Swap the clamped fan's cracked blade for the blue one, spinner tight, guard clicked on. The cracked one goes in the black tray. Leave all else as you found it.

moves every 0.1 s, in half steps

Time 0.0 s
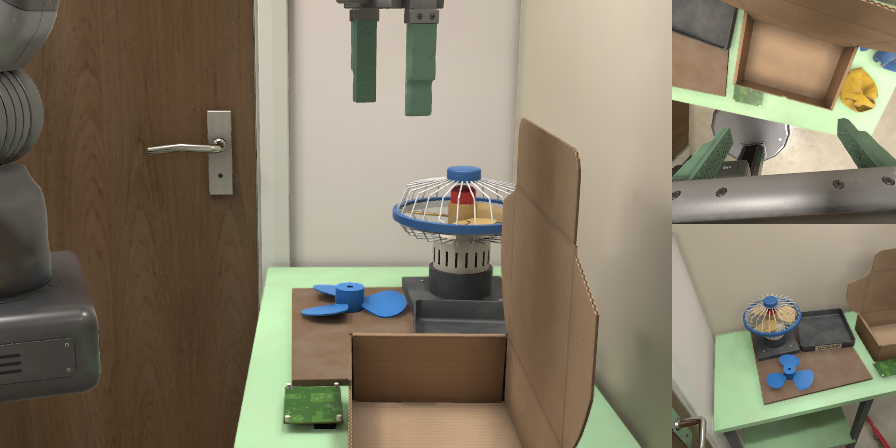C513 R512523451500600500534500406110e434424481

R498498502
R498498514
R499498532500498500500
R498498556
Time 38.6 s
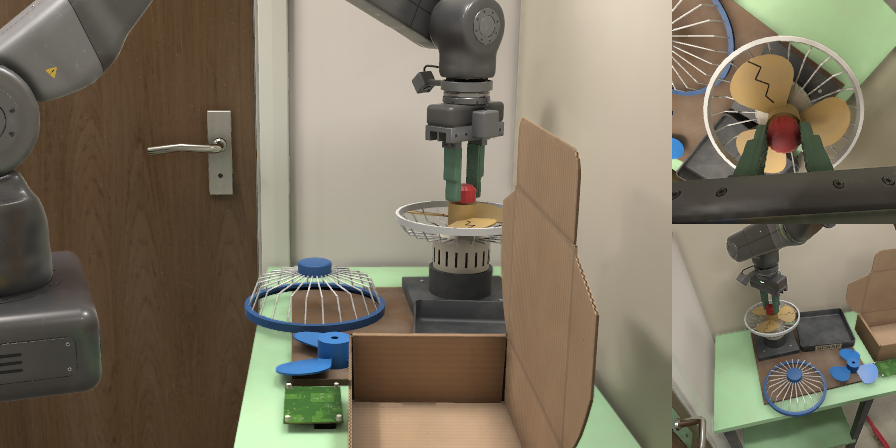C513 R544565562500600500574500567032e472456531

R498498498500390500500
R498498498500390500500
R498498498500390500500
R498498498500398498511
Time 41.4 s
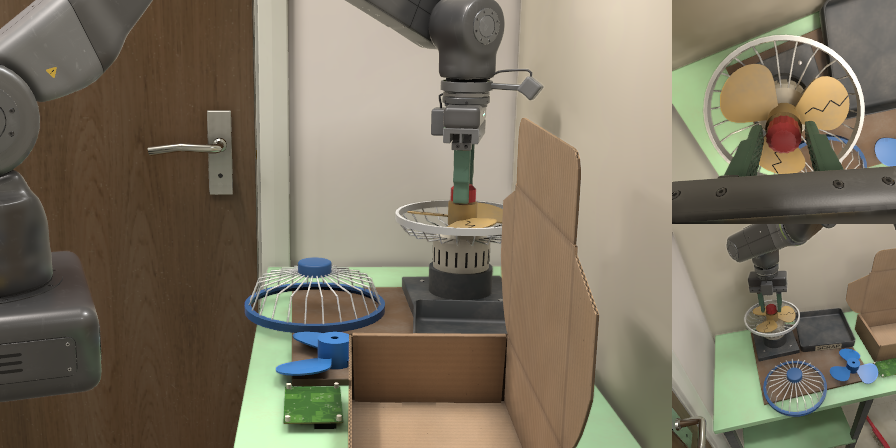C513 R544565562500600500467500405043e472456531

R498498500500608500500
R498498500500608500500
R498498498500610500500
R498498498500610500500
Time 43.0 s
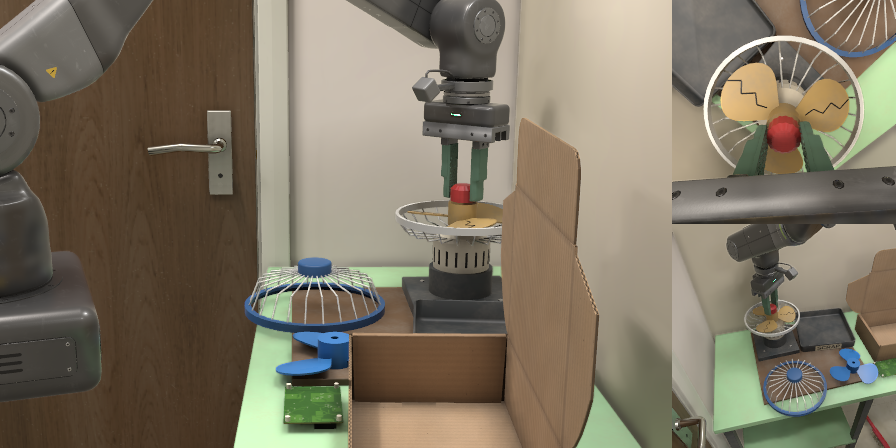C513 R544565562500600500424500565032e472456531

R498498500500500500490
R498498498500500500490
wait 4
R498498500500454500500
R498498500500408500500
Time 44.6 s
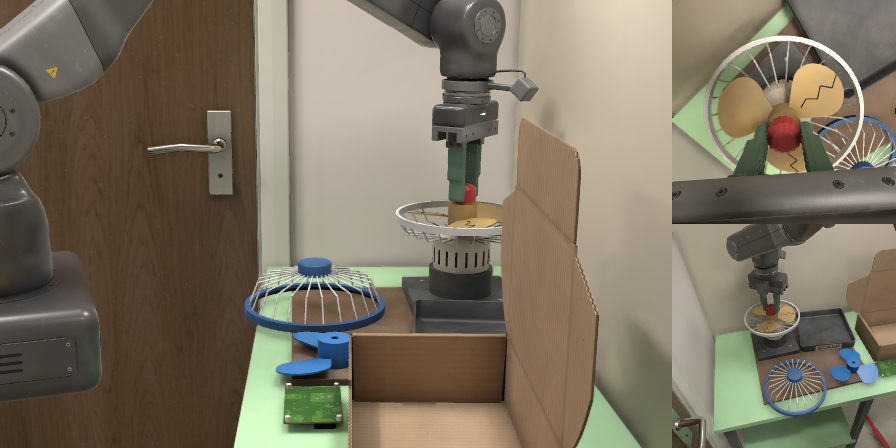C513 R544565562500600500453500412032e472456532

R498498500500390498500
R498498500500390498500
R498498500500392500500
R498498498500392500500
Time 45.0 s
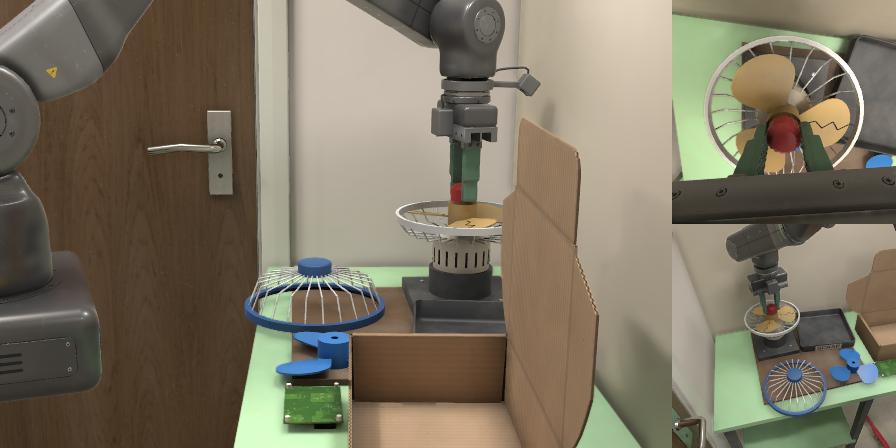C513 R544565562500600500533500406032e472457532

R498498498500390500500
R498498498500390500500
R498498498500390500500
R498498498500390500500
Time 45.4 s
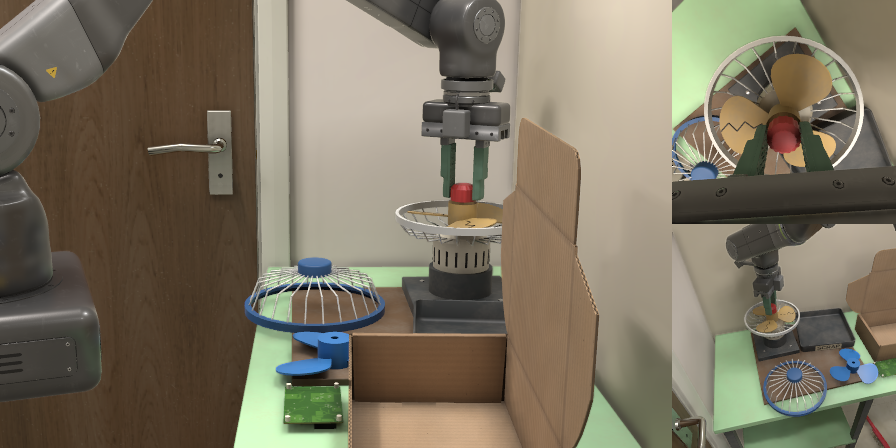C513 R544565562500600500592500461032e472456532

R498498498500392500500
R498498498500392500500
R498498498500390500500
R498498498500390500500
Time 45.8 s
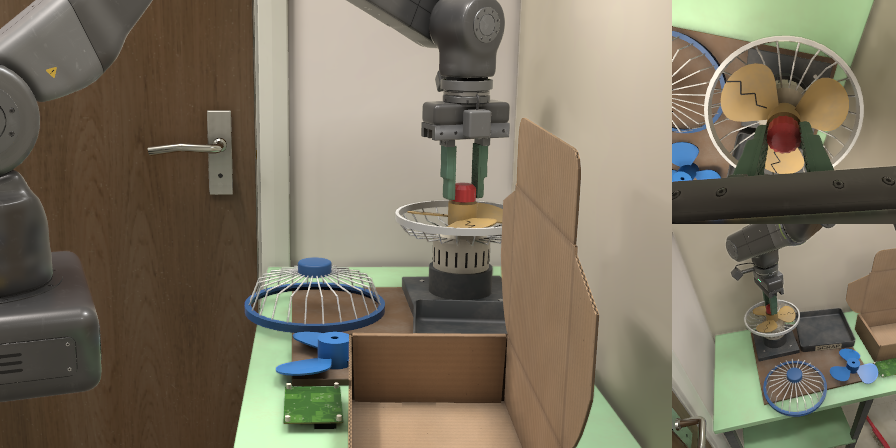C513 R544565562500600500591500541032e472456532

R498498498500390500500
R498498498500390500500
R498498498500392500500
R498498498500392500500
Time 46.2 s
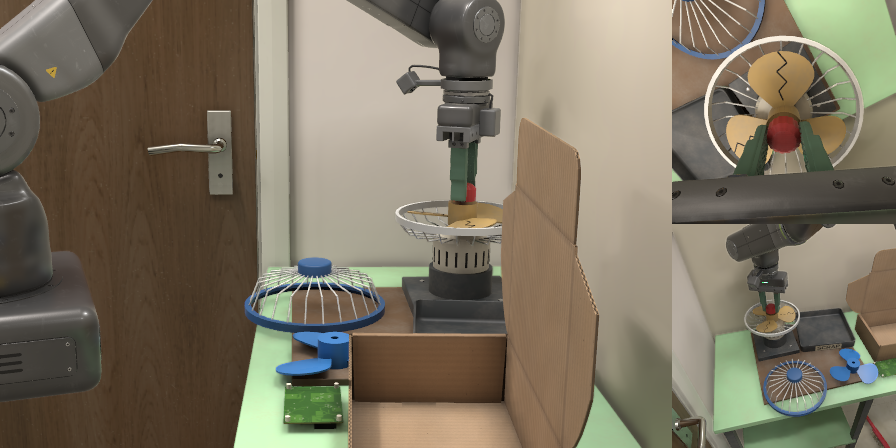C513 R544565562500600500531500595032e472456532

R498498498500390500500
R498498498500398500511
R498498498500436500500
hold
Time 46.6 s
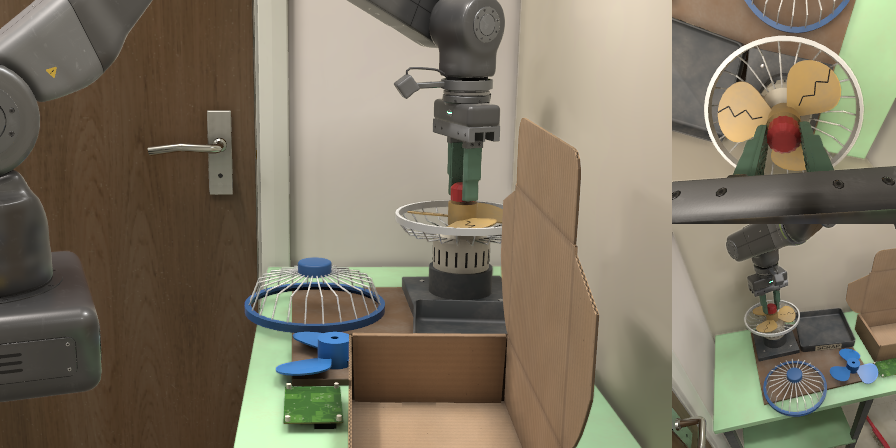C513 R544565562500600500464500593032e472456531

hold
R498498498500500500500
hold
R500498500500508500500
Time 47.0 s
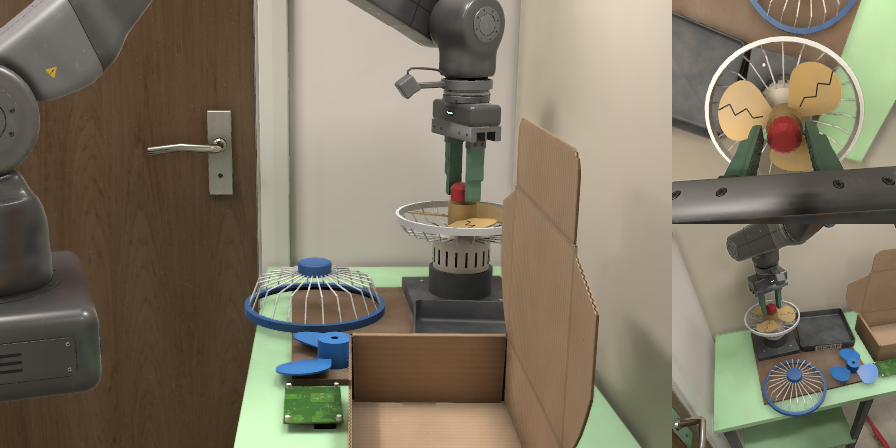C513 R544565562500600500463500593043e472456531

R500498500500546500500
R498500500500586500500
R498500498500606500500
R498498498500610500500
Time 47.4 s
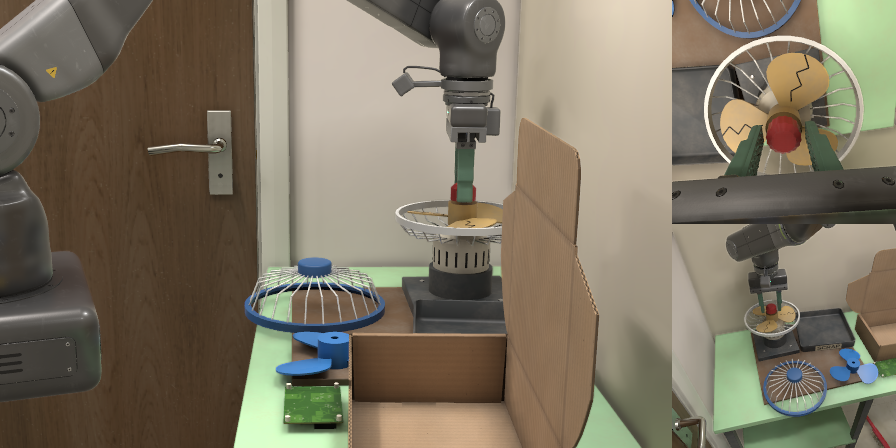C513 R544565562500600500516500599043e472456532

R498498498500610500500
R498498500500610500500
R498498500500608500500
R498498498500608500500
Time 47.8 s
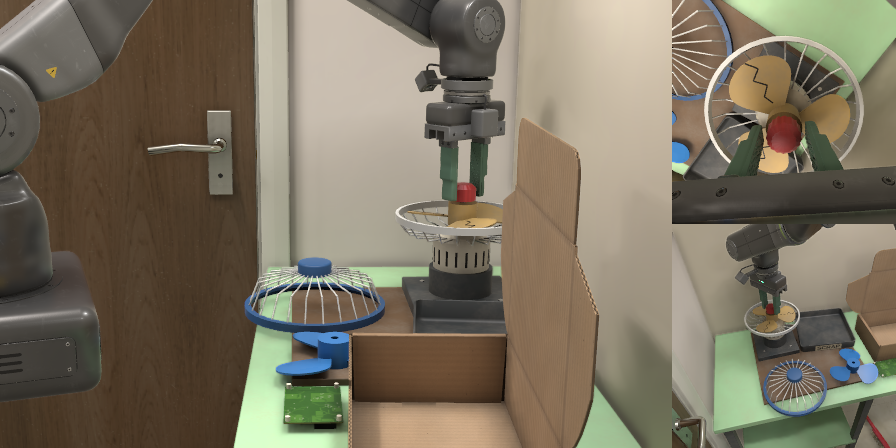C513 R544565562500600500584500555043e472456532

R498498498500610500500
R498498498500610500500
R498498500500610500500
R500498498500610500500
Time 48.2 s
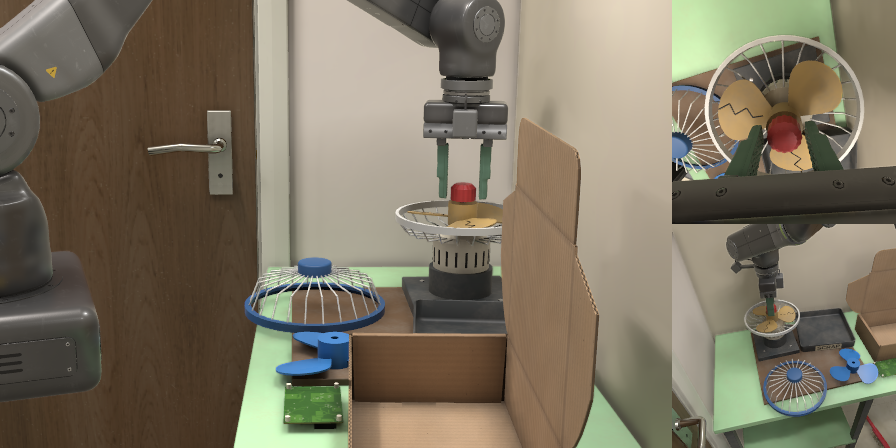C513 R544565562500600500597500475043e472456531

R500498498500608500500
R498500498500608500500
R498500500500610500500
R498498500500610500500
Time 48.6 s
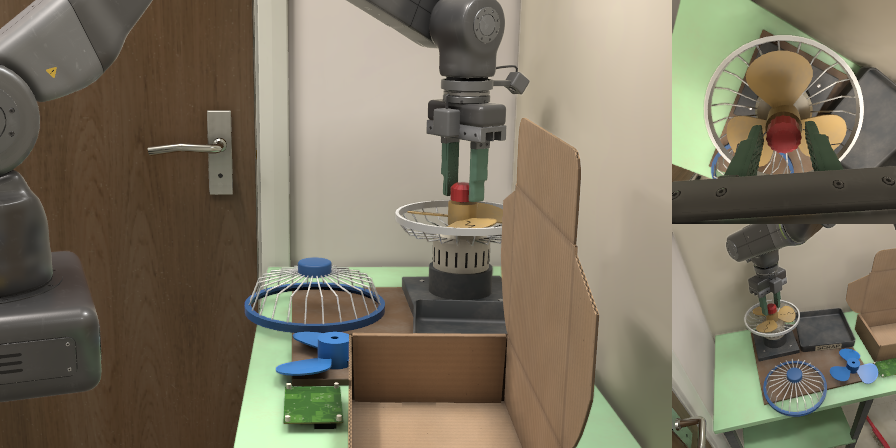C513 R544565562500600500548500412043e472456532

R498498498500608500500
R498498498502608500500
R498498498502610500500
R498498498500610500500
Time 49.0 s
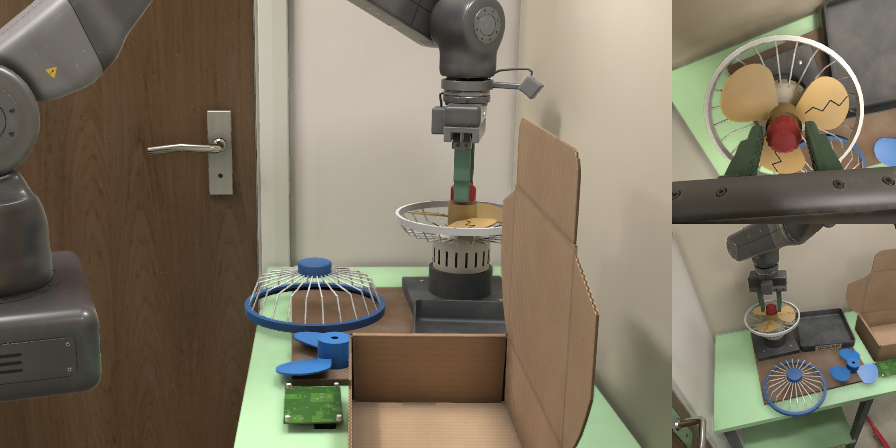C513 R544565562500600501468500405043e472456531

R498498500500610500500
R498498500500610500500
R498498498500610500500
R498498498500608500500
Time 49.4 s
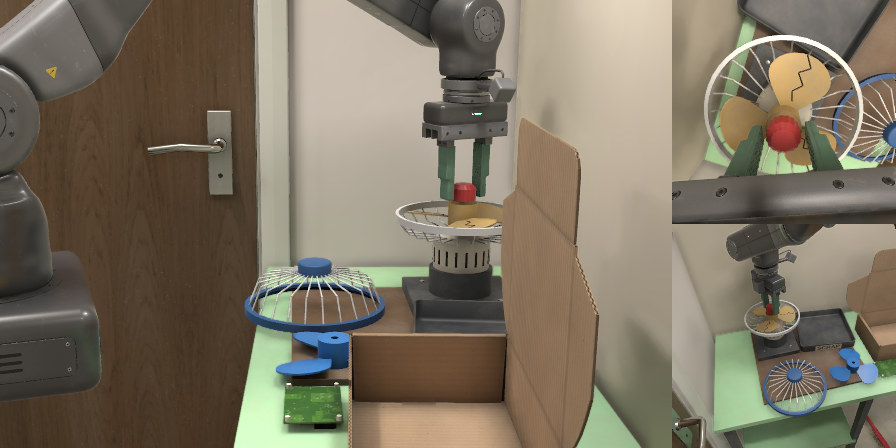C513 R544565562500600500408500460043e472456531

R500498498500608500500
R500498500500610500500
R498500500500610500500
R498500498500602500500
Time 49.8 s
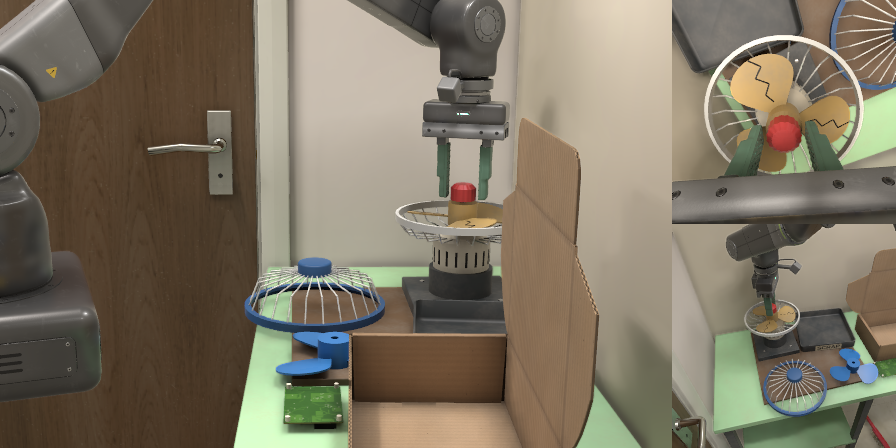C513 R544565562500600500409500541043e472456532

R498498498500564498500
hold
R498498500500502500500
R498498498500500500460
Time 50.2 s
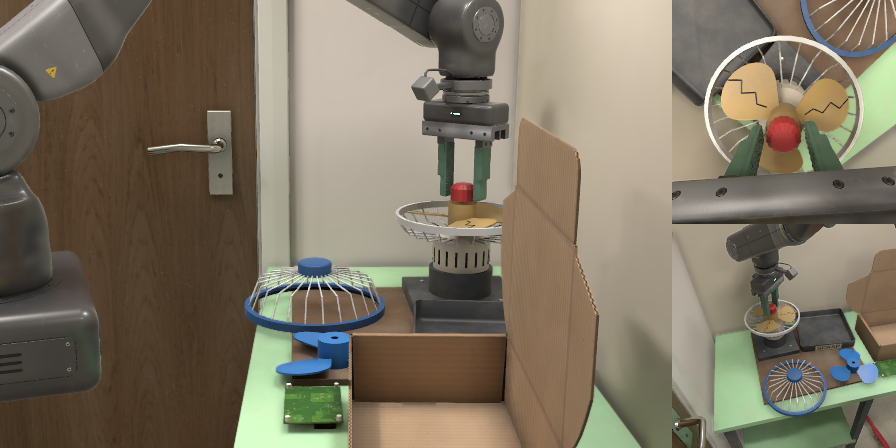C513 R544565562500600500424500565043e472456532

R498498498500500500460
R498498498500500500460
hold
hold
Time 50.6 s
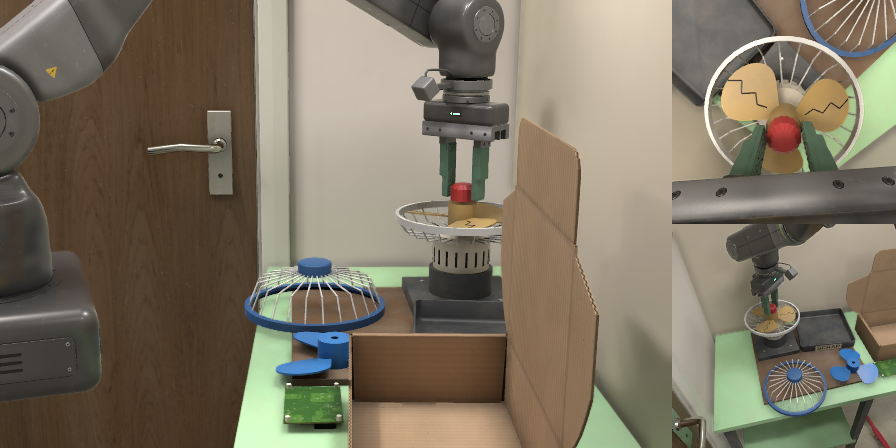C513 R544565562500600500424500565033e472456532

R498498500500500500490
R498498500500498500490
R498498500502498500490
hold
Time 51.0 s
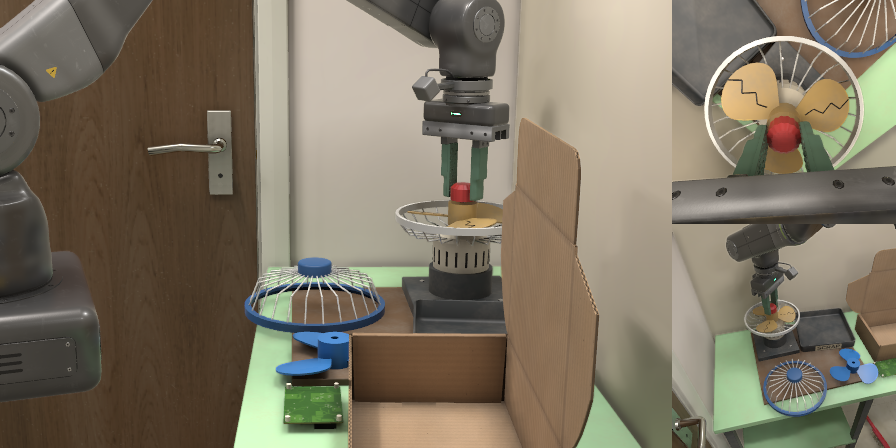C513 R544565562500600500423500564032e472456531

hold
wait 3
R498498500500456500500
R498498500500410500500
R498498500502392500500
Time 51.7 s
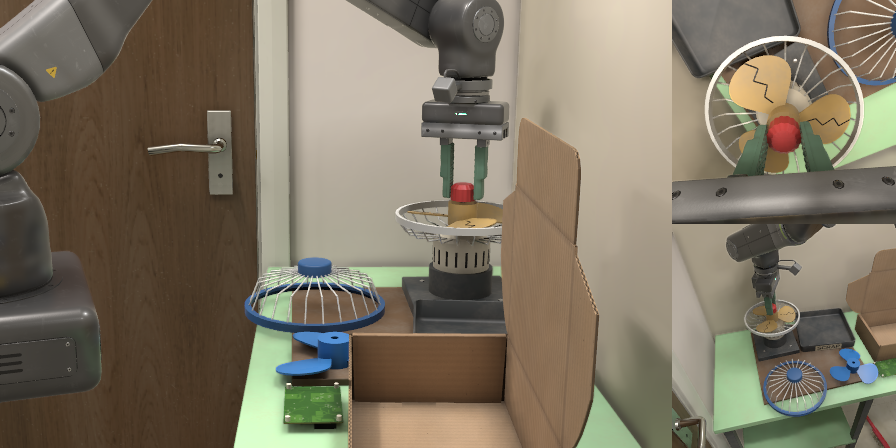C513 R544565562501600500403501526032e471456532

R498498500500390500500
R498498500500390500500
R498498500500390500500
R498498498500390500500
